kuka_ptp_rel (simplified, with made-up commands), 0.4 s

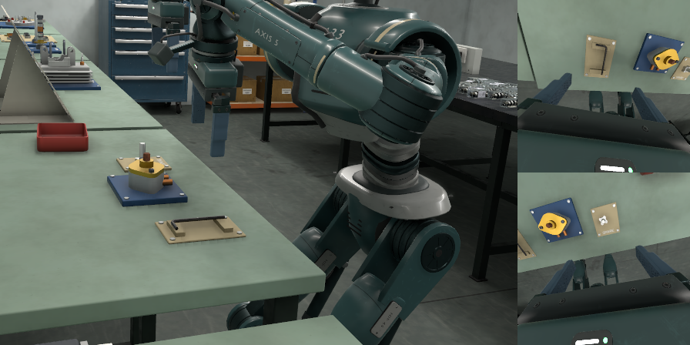R joints 120 44 -94 111 -64 98 -112, 383 -163 224, 0 0 -100, 0 -100 0, 110. L joints 88 55 -66 109 105 -103 54, 411 217 172, -4 -19 -98, -5 -98 19, 110. Torso joints 339. Base. Camera 735 1183 417, -38 -88 -29, -92 38 7

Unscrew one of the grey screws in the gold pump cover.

R: PTP_REL {A1 0.21, A2 -0.03, A3 -0.08, A4 -0.09, A5 0.16, A6 0.03, A7 -0.06}
L: PTP_REL {A1 9.35, A2 -2.45, A3 -10.16, A4 0.16, A5 -0.53, A6 0.04, A7 3.27}
SET_torso({t1 -1.0})
